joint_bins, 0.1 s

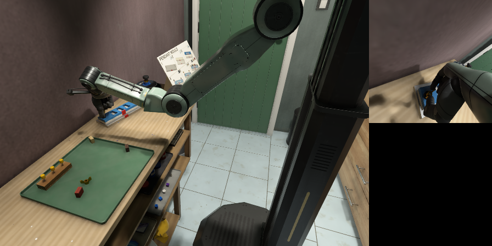R joints -9 39 68 -34 -92 63, 774 0 53, 0 0 -100, 50 -86 0, 8, tips 20 37 129, 24 75 130, 8 52 89, -13 48 80. Torso joints 612. Base. Camera 65 713 585, 32 -78 -54, -93 -37 -2

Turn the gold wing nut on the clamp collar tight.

130 124 135 133 133 112 14 128 128 128 128 128 128 128 128 128 128 128 128 128 128 128 128
